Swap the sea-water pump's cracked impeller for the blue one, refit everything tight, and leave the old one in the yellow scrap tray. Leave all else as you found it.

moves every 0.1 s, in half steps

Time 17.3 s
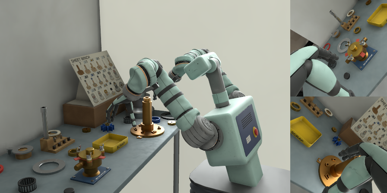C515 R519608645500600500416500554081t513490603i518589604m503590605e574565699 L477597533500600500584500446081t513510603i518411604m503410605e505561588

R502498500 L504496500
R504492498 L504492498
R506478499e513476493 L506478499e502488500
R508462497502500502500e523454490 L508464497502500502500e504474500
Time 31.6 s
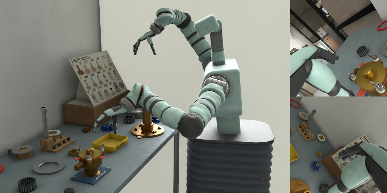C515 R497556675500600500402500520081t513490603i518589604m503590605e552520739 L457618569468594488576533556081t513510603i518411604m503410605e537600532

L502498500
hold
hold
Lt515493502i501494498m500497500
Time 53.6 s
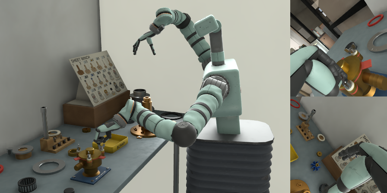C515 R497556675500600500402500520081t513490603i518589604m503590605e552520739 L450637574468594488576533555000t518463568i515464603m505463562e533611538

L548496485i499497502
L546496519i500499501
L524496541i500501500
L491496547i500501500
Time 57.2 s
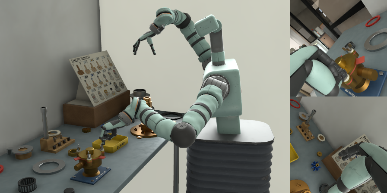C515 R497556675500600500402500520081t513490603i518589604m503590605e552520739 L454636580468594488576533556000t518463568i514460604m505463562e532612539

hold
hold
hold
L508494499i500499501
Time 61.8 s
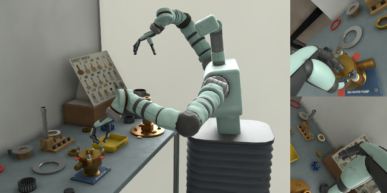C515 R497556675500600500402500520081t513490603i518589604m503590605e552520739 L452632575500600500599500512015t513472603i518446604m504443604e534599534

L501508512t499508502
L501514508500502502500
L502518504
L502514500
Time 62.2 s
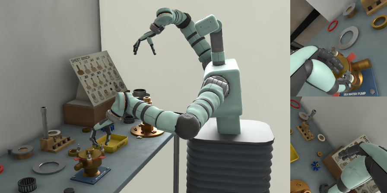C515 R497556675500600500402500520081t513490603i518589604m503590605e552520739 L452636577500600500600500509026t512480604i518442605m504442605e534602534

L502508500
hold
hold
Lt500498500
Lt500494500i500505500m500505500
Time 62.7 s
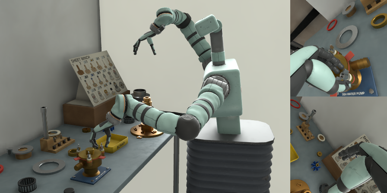C515 R497556675500600500402500520081t513490603i518589604m503590605e552520739 L451637576500600500600500509025t512479605i518442605m504442605e534603534

hold
Lt500495500i500505500m500505500
Lt500495500i500505500m500505500
Lt500496500i500505500m500505500
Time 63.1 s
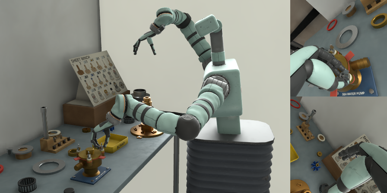C515 R497556675500600500402500520081t513490603i518589604m503590605e552520739 L452637576500600500600500509012t512473605i518448605m504449605e535603534

Lt500495500i500505500m500505500
Lt500501500i500505500m500505500
Lt500498499i500502499m500501499
Lt501493498i500503499m500501499
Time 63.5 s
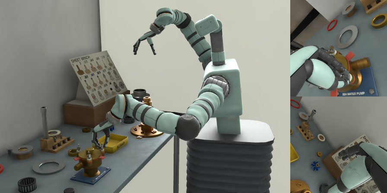C515 R497556675500600500402500520081t513490603i518589604m503590605e552520739 L451637576500600500600500509009t512473605i518451605m504452605e534603534

L504498502t501488497i500505498m500501499
Lt501487496i500506498m500503499
Li499507497
L502492500m500505498
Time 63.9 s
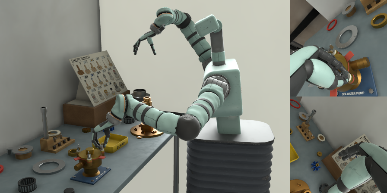C515 R497556675500600500402500520081t513490603i518589604m503590605e552520739 L452637577500600500600500509006t512470604i518451605m503451605e535603534

L502488500
L502478500t501491497i500506498m500504498
L502470502t501493498i500505499m500503499
L511464513500506500500
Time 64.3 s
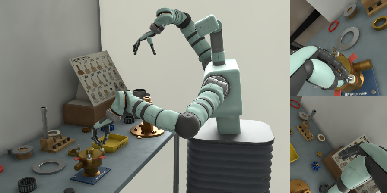C515 R497556675500600500402500520081t513490603i518589604m503590605e552520739 L452633577500600500600500509006t512470604i518451605m503451605e534601534

L523462528500514500500
L536482544500520500500
L547512557500526500500
L543544552500526500500t502491497i499507497m501504498
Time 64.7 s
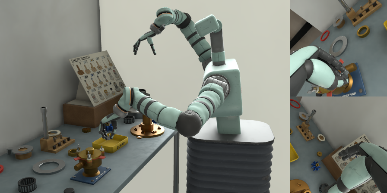C515 R497556675500600500402500520081t513490603i518589604m503590605e552520739 L460632587499600499600501492006t512470604i518451606m503451606e535599533

L531572537500526498500t502490497
L522586526502524498500t502489497
L520588522502524500500e523568510
L518580520500522500500
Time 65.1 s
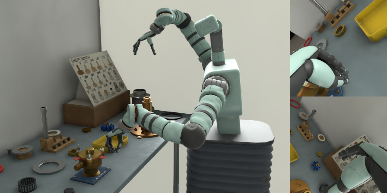C515 R497556675500600500402500520081t513490603i518589604m503590605e552520739 L464652592500600500597500474006t513470605i517452605m504452605e540611534

L516566518500518500500t501489496
L511550513500512500500
L505532507
L504516502
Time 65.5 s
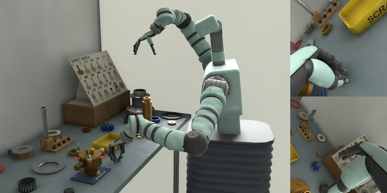C515 R497556675500600500402500520081t513490603i518589604m503590605e552520739 L466662594500600500594500467006t512470604i517451605m504452605e542618536

L502504500
L502498500
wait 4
L500496500
hold
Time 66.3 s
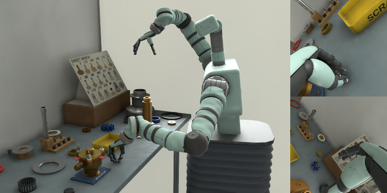C515 R497556675500600500402500520081t513490603i518589604m503590605e552520739 L465662594500600500594500467006t512470604i517451605m504452605e542619536

hold
Lt501490497m500504498
L502498502t501495499i500503499m500502499
L502500502t500501500i500499500m500499500
L504500500
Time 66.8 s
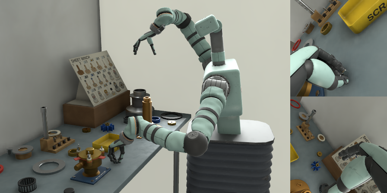C515 R497556675500600500402500520081t513490603i518589604m503590605e552520739 L465663594500600500594500467008t512471605i518451605m503451605e542619537

L504498500t500501500i500498500m500498500
L502492502t500502500i500498500m500498500
L502484502t500503500i500497500m500496500
L502470500t500507500i500493500m500492500
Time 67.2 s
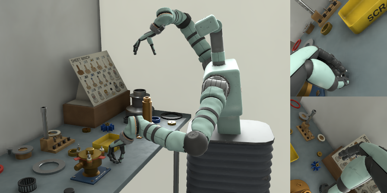C515 R497556675500600500402500520081t513490603i518589604m503590605e552520739 L466662594500600500594500467013t512473605i518448605m503448605e542619536

L500456500
L492438497500492500500
L485422492500482500500t501502500
L475410486500476500500
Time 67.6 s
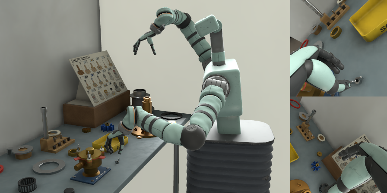C515 R497556675500600500402500520081t513490603i518589604m503590605e552520739 L463649593500600500596500474025t512479605i518442605m503441605e539611535

L468404483500474500500
L460408478498474500500e459456510
L450420473498472500500e458470516
L433450463500472502500
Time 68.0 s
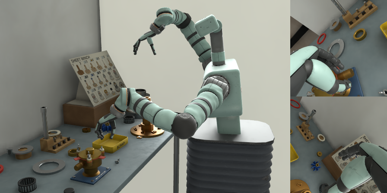C515 R497556675500600500402500520081t513490603i518589604m503590605e552520739 L454631588501600500600499494025t513479605i518442605m503441605e530601536

L416480456500474502500
L410496451500474502500
L414502453500474502500
L431516463498476502500
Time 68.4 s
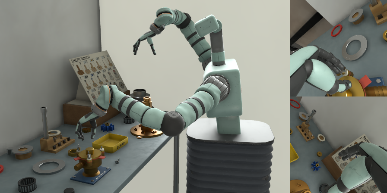C515 R497556675500600500402500520081t513490603i518589604m503590605e552520739 L435629577501600501599499514025t513479605i518442605m503441605e520602544

L454530475498478502500
L479532490498486502500
L496526498
L504520500
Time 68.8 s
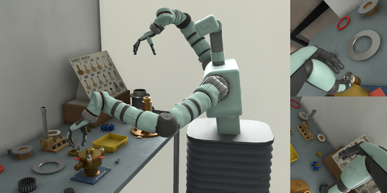C515 R497556675500600500402500520081t513490603i518589604m503590605e552520739 L428635574501600500597499524025t513479605i518442605m503441605e517606548

L504512502
hold
hold
hold
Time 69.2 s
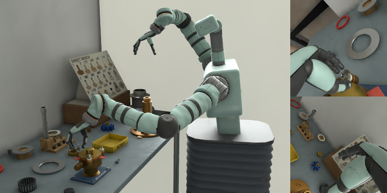C515 R497556675500600500402500520081t513490603i518589604m503590605e552520739 L428637574500600500597500524025t513479605i518442605m503441605e517607548

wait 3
Lt500494500i500505500m500505500
hold
Lt500494500i500505500m500505500
Lt500495500i500505500m500505500
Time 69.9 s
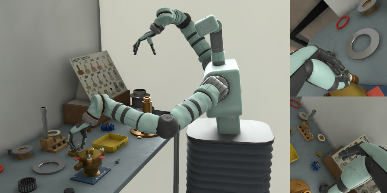C515 R497556675500600500402500520081t513490603i518589604m503590605e552520739 L428637574500600500597500524015t513474605i518447605m503446605e517607548

Lt500495500i500505500m500505500
Lt500499500i500506500m500506500
Li500506500m500506500
Lt500501499i500501499m500506499
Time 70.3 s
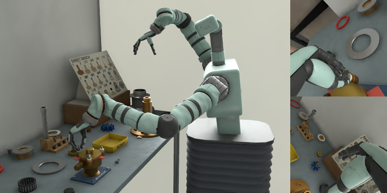C515 R497556675500600500402500520081t513490603i518589604m503590605e552520739 L428637574500600500597500524009t513473605i518451606m503452606e517607548

Lt500495499i500503499m500501499
Lt501490498i500505498m500500499
Lt501488497i499506498m500500499
Lt501490497i499506498m500502499
